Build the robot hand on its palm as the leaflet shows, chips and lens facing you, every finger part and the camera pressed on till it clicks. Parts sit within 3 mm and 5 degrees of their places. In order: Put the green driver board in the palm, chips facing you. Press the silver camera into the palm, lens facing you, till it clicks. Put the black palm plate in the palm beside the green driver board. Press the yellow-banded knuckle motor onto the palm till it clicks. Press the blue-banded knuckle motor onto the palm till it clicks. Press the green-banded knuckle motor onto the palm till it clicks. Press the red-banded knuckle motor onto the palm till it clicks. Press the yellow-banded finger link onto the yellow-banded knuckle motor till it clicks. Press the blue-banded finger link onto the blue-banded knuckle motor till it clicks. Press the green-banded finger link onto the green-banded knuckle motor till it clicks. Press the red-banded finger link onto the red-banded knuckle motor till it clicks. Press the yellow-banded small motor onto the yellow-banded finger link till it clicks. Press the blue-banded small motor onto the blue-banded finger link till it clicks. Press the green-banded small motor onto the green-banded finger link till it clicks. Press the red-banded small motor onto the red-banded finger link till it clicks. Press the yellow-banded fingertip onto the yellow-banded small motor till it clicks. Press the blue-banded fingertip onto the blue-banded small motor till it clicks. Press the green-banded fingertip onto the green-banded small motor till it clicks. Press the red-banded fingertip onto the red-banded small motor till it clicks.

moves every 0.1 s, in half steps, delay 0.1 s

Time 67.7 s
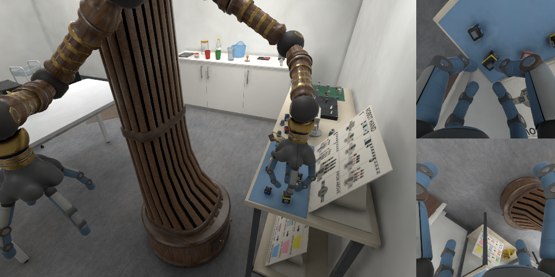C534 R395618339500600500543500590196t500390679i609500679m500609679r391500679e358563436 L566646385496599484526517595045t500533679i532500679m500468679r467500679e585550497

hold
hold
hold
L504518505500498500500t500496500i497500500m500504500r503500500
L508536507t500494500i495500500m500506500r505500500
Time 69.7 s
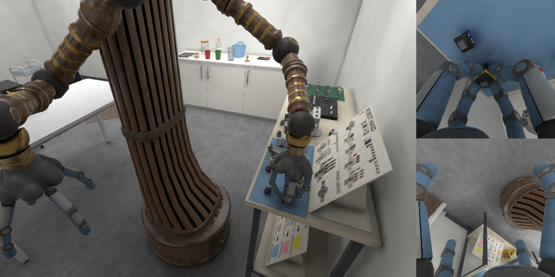C534 R395618339500600500543500590196t500390679i609500679m500609679r391500679e358563436 L567659386496599483525517595023t500521678i520500678m500478679r481500678e581556496

L515448529e527480532
L530442553500502500500e537476555
L544442577e542476579
L554446595501504502500e541476594
L557454602e536474598
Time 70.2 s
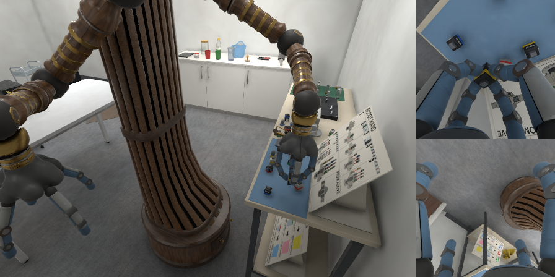C534 R395618339500600500543500590196t500390679i609500679m500609679r391500679e358563436 L573646396497598483526518595023t500521678i520500678m500478679r481500678e589550509

L558460604503504500500e531472597
L558464607503504500500e524472597
L558466607504504502500e518470600
L558468607504504502500e514468598
L561470607503504500500e508468597
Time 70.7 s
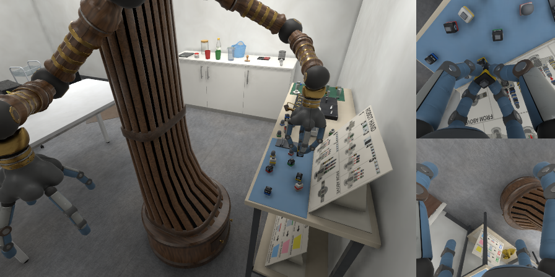C534 R395618339500600500543500590196t500390679i609500679m500609679r391500679e358563436 L591635427496599484530517594023t500521678i520500678m500478679r481500678e597543538

L562472608503504500500e501466597
L562474608503504500500e497464592
L559476608501504502500e492466592
L559478608501504502500e488468587
L562478608503504500500e484466582
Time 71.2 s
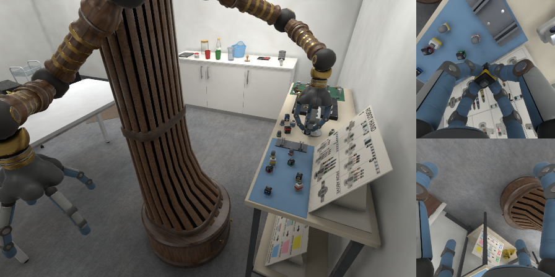C534 R395618340500600500543500590196t500390679i609500679m500609679r391500679e358563436 L608627457495599485533516593023t500521678i520500678m500478679r481500678e596534565

L561480607503504500500e481468574
L561482607503504500500e479468571
L558484607503504500500e478470567
L559486608502504499500e476472561
L561488607502504499500e473476558
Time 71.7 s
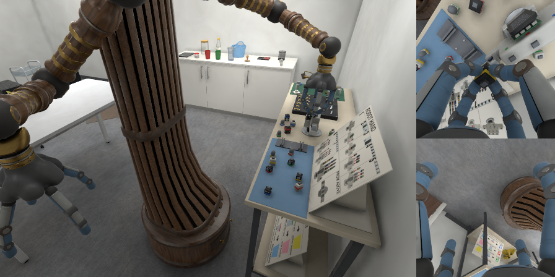C534 R395617340500600500543500590196t500390679i609500679m500609679r391500679e358563436 L625623487495599486537515592023t500521678i520500678m500478679r481500678e591526587

L561490607503504500500t500473483m500540472r537501471e476478548
L559494608e477482543
L559500608502502499500e476488538
L559508604502504499500e480492530
L549516588502504499500e486500518
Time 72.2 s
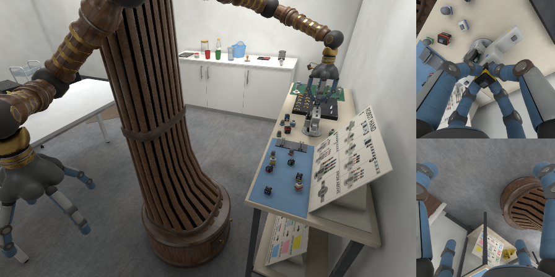C534 R395617340500600500543500590196t500390679i609500679m500609679r391500679e358563436 L640622514494599487540514591023t500521678i520500678m500478679r481500678e583520601

L538524569e490506510
L520528540
L508526517
L500514503
hold
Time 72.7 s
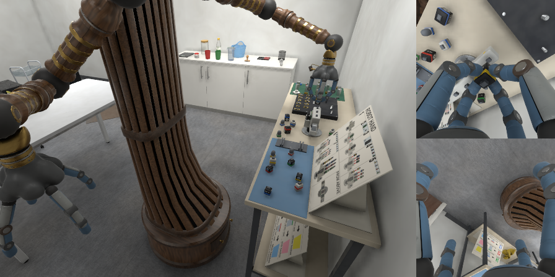C534 R395617340500600500543500590196t500390679i609500679m500609679r391500679e358563436 L650629530494599488542514590023t500521678i520500678m500478679r481500678e581523603

hold
L499498498
Lt500493494i461500471m500517490
Lt500510498m500493500
Lm500485506
Lt500510498m500484506r537499471
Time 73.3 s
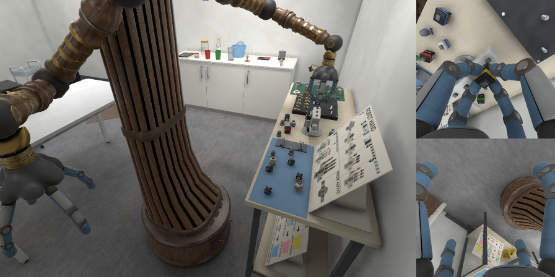C534 R395617340500600500543500590196t500390679i609500679m500609679r391500679e358563436 L650629529495599488542513590025t500523678i520501678m500478679r482501678e581523603

Lt500509501m500483505
Lt500504502m500483504
Lt500500502m500483503
Lm500482502
Lm500482502
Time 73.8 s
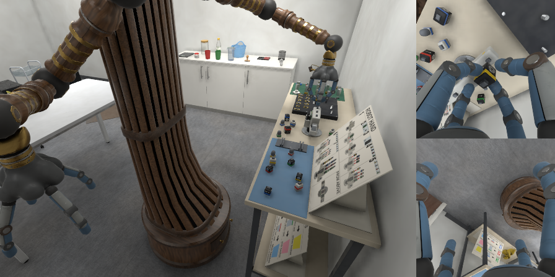C534 R395617340500600500543500590196t500390679i609500679m500609679r391500679e358563436 L650629529495599488542513590064t500535678i520500678m501451687r482500678e581523603

Lm500482501
Lm500482500
Lm500482499
hold
Lm499493497
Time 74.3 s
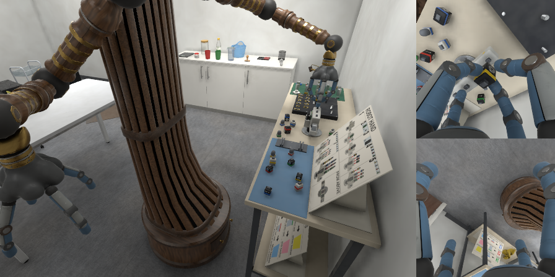C534 R395617340500600500543500590196t500390679i609500679m500609679r391500679e358563436 L650629529495599488542513590090t500534678i520500678m501424688r482500678e581523603

Lm499485497
Lm500482496
Lm500482496
Lm500483495
Lm500485494
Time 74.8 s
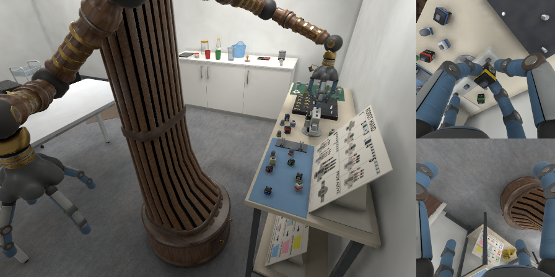C534 R395617340500600500543500590196t500390679i609500679m500609679r391500679e358563436 L650629529495599488541513590112t500534678i520500678m500402684r482500678e581523603

Lm500486494
Lm500488494
Lm500487493
Lm500488493
hold
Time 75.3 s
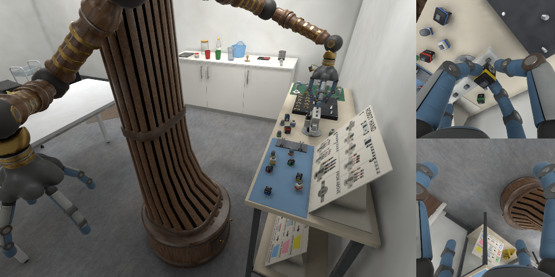C534 R395617340500600500543500590196t500390679i609500679m500609679r391500679e358563436 L650629529495599488541513590133t500534678i520500678m500381675r482500678e581523603

hold
Lm500490492
Lm500489492
Lm500488491
Lm500493495
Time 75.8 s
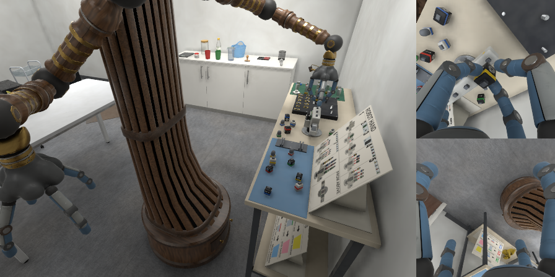C534 R395617340500600500543500590196t500390679i609500679m500609679r391500679e358563436 L650629529495599488542513590147t500534678i520500678m500367665r482500678e581523603

hold
hold
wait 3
L500512500498502504500
L502528499496502505500
L500536497498502504500
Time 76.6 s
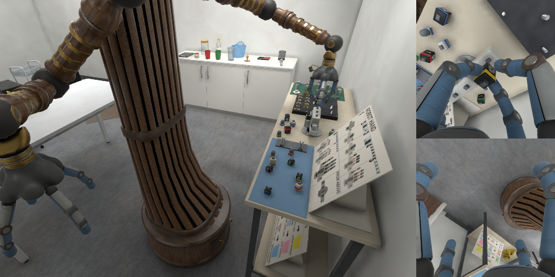C534 R395617340500600500543500590196t500390679i609500679m500609679r391500679e358563436 L650630529493599487542514590154t500534678i520500678m500361661r482500678e581524602

L499532498
L497526500
L497518502
L497516502
L498516501
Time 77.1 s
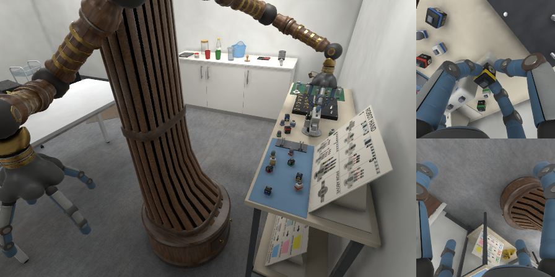C534 R395617340500600500543500590196t500390679i609500679m500609679r391500679e358563436 L650639529491599486542516589154t500534678i520500678m500361661r482500678e581530599

L497520500e502504493
L496518501
L496518501
L496514501
L496504501
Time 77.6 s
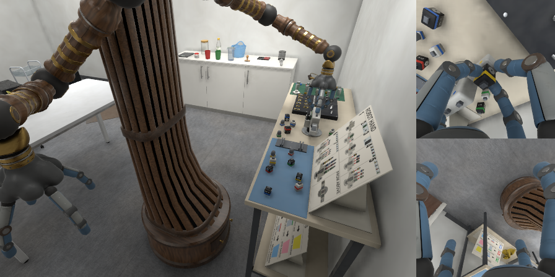C534 R395618340500600500543500590196t500390679i609500679m500609679r391500679e358563436 L650641529492599486542516589154t500534678i519499677m500361661r481499677e581530598

L497492500
L497490500
hold
hold
hold
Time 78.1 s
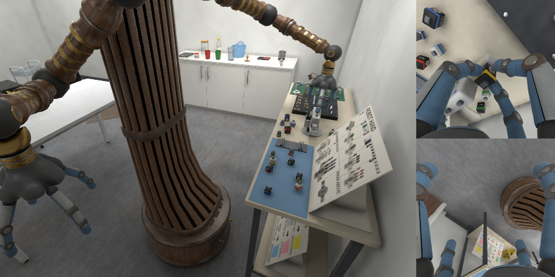C534 R395617340500600500543500590196t500390679i609500679m500609679r391500679e358563436 L650641529491599487542516589154t500534678i519500678m500361661r481500677e581530598

Li484500489r516500489
Li507500500r493500500
hold
Li507499500r493499500
Lt500500501i507500500r493500500
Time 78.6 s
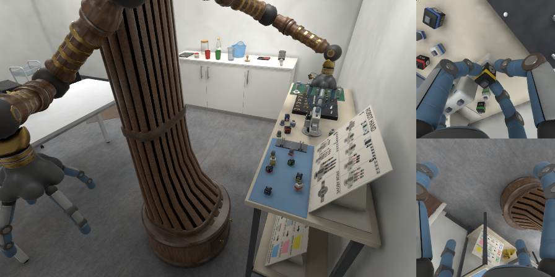C534 R395617340500600500543500590196t500390679i609500679m500609679r391500679e358563436 L650640529491599487542516589154t500534678i523500677m500361661r477500677e581530599

Li509500501r492500500
Li508500501r492500501
Lt500501500r494500502
Li502500501
Lr499500501
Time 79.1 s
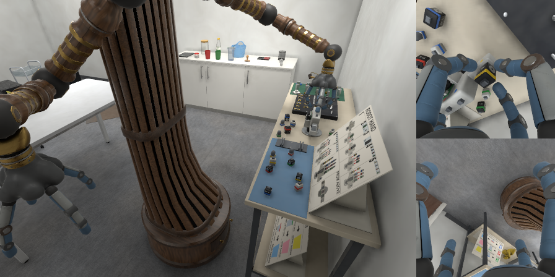C534 R395617340500600500543500590196t500390679i609500679m500609679r391500679e358563436 L650640529491599487542516589154t500534679i534500678m500361661r466500678e581530598

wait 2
L498490501
L497478500
L497468500
L497462500
L498462501
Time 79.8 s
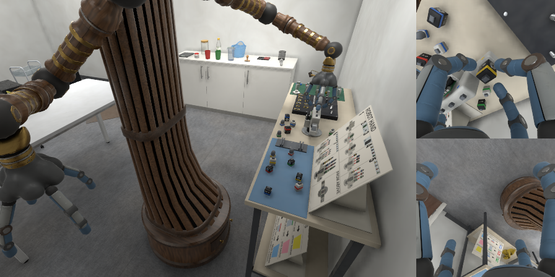C534 R395617340500600500543500590196t500390679i609500679m500609679r391500679e358563436 L650636529491599487542516589155t500535679i535500679m500361661r465500679e581528600

L499470498e504480505
L499484498
hold
hold
L497492500t500498500i497500500m500530517r502500500
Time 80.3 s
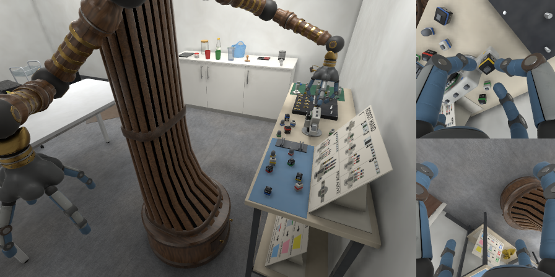C534 R395617340500600500543500590196t500390679i609500679m500609679r391500679e358563436 L650630529491599487542516589155t500535679i535500679m500361661r465500679e581524601

L496484501t500496500m500539518r504500500
L494476502500498500500t500497500i497500500m500538514
L490472503m500523505
L476480505502496499500m500515501
L464490509504494499500m500513500
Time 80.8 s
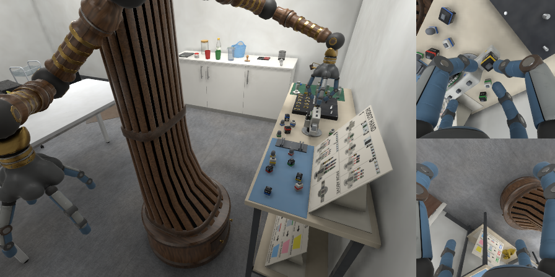C534 R395617340500600500543500590196t500390679i609500679m500609679r391500679e358563436 L649626529491599487542516590110t500532679i532500679m500402678r468500679e581522603

L460500510506494498500m500512500e484490522
L460508510506494498500m500513500e486494518
L459514509504494499500m500513500e483500518
L459516509504494499500m500513500e482502519
L460516510503494498500m500513500e484506515
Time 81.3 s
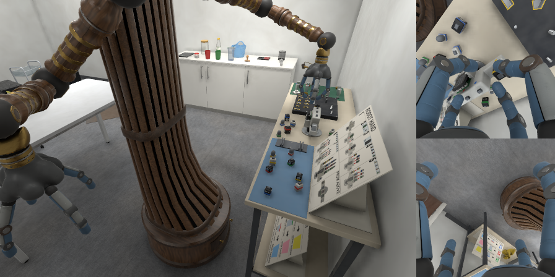C534 R395617340500600500543500590196t500390679i609500679m500609679r391500679e358563436 L639627532494599491536511592090t500532679i531500679m500422679r469500679e576520609

L460518510503494498500m500512500e482506516
L462520509504494499500m500512500
L462520509504494499500m500512500
L464520509503494498500m500512500
L464522509503494498500m500512500
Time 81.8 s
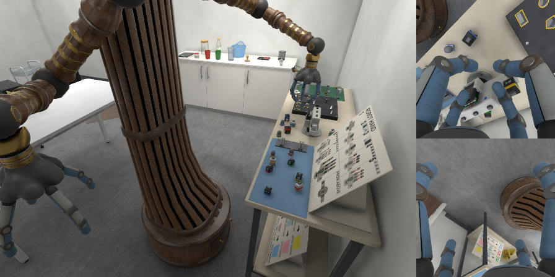C534 R395617340500600500543500590196t500390679i609500679m500609679r391500679e358563436 L630632535496600494532507595074t500532679i531500679m500438679r469500679e571522613

L464524509504494499500m500512500
L466526508504496499500m500512500
L466526508503496498500m500512500
L468528507503494498500m500512500
L469530509504494499500t500499500i498500500m500501500r501500500
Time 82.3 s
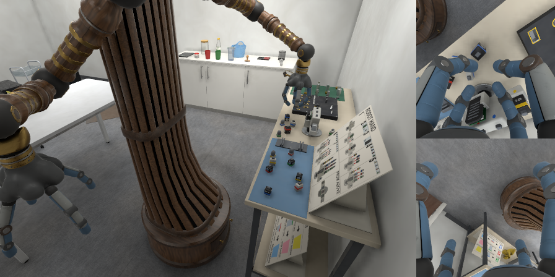C534 R395617340500600500543500590196t500390679i609500679m500609679r391500679e358563436 L620640537499600498526503596054t500532679i531500679m500458679r469500679e566526616

L472530506503496498500t500494498i492500497m500504498r508500497
L480530503503498498500t500500501i500500499m500502500r500501500e494512499
L487526502t500501501i502500501m500504501r498500501
L494518502t500503501i504500502m500503501
L498512501t500500499i501500500m500501499r499500500
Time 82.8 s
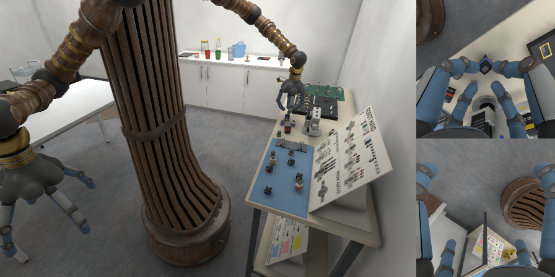C534 R395617340500600500543500590196t500390679i609500679m500609679r391500679e358563436 L614648539500600500523500597046t500530679i529500678m500465679r471500678e564531617

Lt500501500i501500500m500503500r499500500
L497500500
hold
Lm500501500
L499500498t500497500i497500500m500503500r502500500
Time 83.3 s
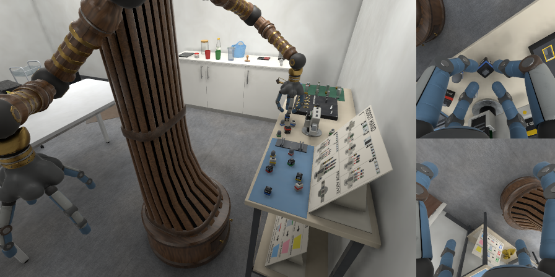C534 R395617340500600500543500590196t500390679i609500679m500609679r391500679e358563436 L613650539500600500523500597043t500531679i531500679m500468679r469500679e563532616

L500512497t500495500i495500500m500506500r505500500
L502524496t500495500i495500500
L500530497t500495500i495500500m500506500r505500500
L499530498499498498500t500495500i495500500m500506500r505500500
L498526501t500495500i495500500m500506500r505500500
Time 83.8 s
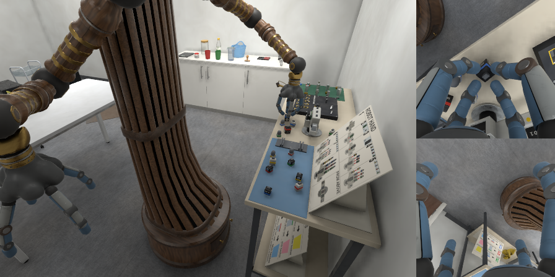C534 R395617340500600500543500590196t500390679i609500679m500609679r391500679e358563436 L614656539500600500523500597030t500525679i525500679m500475679r474500679e564535614

L496518501500500500500i495500500m500503500r505500500
L498510501t500500499i494500500m500501499r505500500
Li494500500r501500500
Lt500493497i492500496m500511495r508500496
Lt500482491i477500485m500527486r523500486
L500498500t500473484i465500473m500539474r536500474
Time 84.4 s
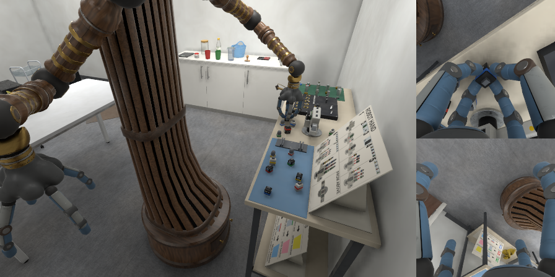C534 R395617340500600500543500590196t500390679i609500679m500609679r391500679e358563436 L614659539500600500522500597028t500524679i520500680m500476680r478500680e563537613

L499484498t500471482i462500470m500542470r539500471
L500466497
L510448490500502500500i463500472
L523432477500506500500
L539422465500508500500e542454486
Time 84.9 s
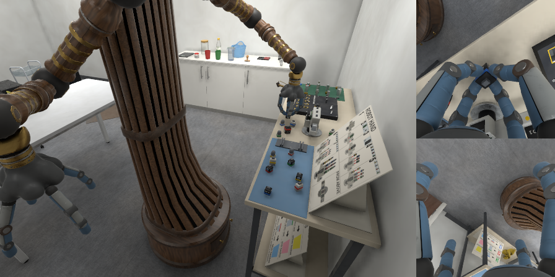C534 R395617340500600500543500590196t500390679i609500679m500609679r391500679e358563436 L614654538500600500522500597023t500521678i518500678m500478679r480500678e564534614

L547420457500510500500
L554422452500512500500
L555424451500512500500
L559426448500512500500
L560434447498514501500
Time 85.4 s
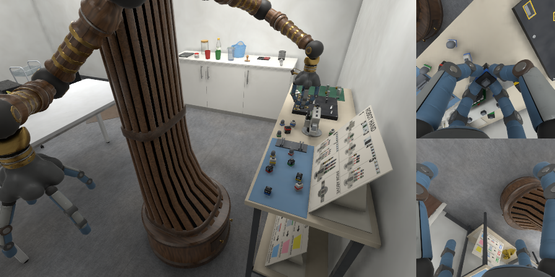C534 R395617340500600500543500590196t500390679i609500679m500609679r391500679e358563435 L629631526501600500532500595023t500521678i518500678m500478679r480500678e577522608

L555450451500512500500e547470452
L547470459500510500500
L531492474
L510512490500502500500
L500512497
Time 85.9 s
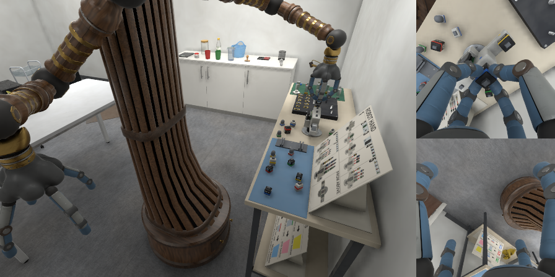C534 R395617340500600500543500590196t500390679i609500679m500609679r391500679e358563436 L643621514499600500542500591023t500521678i518500678m499478679r480500678e588517596

L498502501
hold
hold
L497508502498502497500
L495518504496502495500
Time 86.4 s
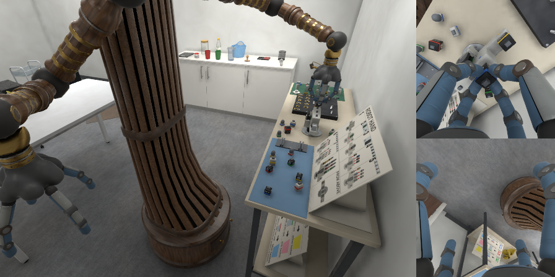C534 R395617340500600500543500590196t500390679i609500679m500609679r391500679e358563436 L643622514500600500542500591023t500521678i518500678m499478679r480500678e588518595

L495520504498502497500
L496518501
L497518500
L499518498
L499518498
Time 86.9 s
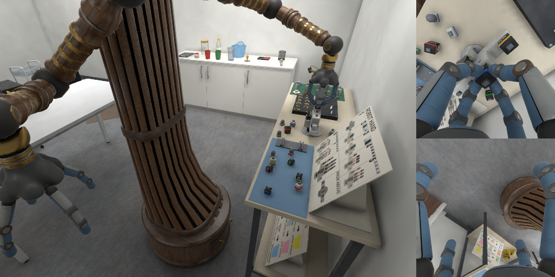C534 R395617340500600500543500590196t500390679i609500679m500609679r391500679e358563436 L642627514502600498543501590023t500521678i518500678m499478679r480500678e586522596

L497522500
L498522501
L498518501
L498508501e503496498
L498496501
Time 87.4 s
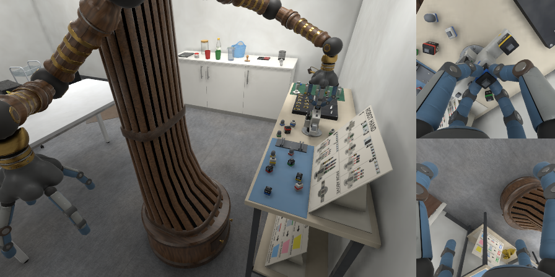C534 R394618340500600500543500590196t500390679i609500679m500609679r391500679e358563436 L643628514502600499543500590023t500521678i518500678m499478679r480500678e586522595

L497494500
hold
hold
hold
L498496501t500485492i480500488m500523488r521500488
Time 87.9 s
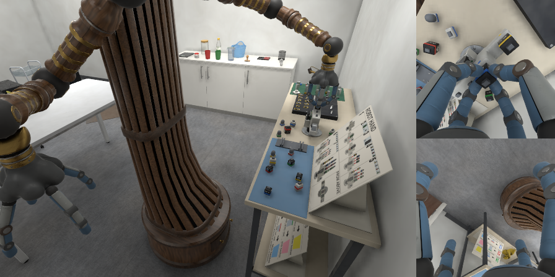C534 R395617340500600500543500590196t500390679i609500679m500609679r391500679e358563436 L643628514502600499543501590023t500521678i518500678m499478679r480500678e587521596

Lt500499500i499500500m500501500r501500500
L497498500t500501500i501500500m500499500r499500500
Lt500501499i501500499m500499499r499500499
Lt500502499i501500499m500499499r499500499
Lt500502499i502500499m500498499r498500499
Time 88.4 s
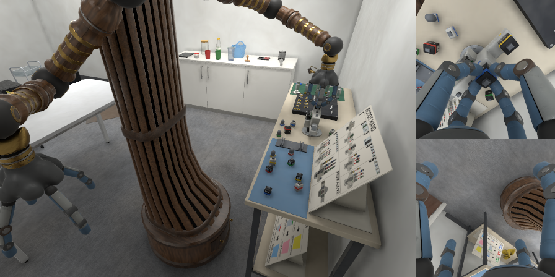C534 R395617340500600500543500590196t500390679i609500679m500609679r391500679e358563436 L643628514502600498543501590028t500523679i521500679m499476679r477500679e587521596

Lt500505500i507500500m500495500r495500500
L498490501t500505500i508500500m500495500r494500500
L498474501t500506501i509500501m500493500r493500501
L503460490500504500500
L511454472500510503500
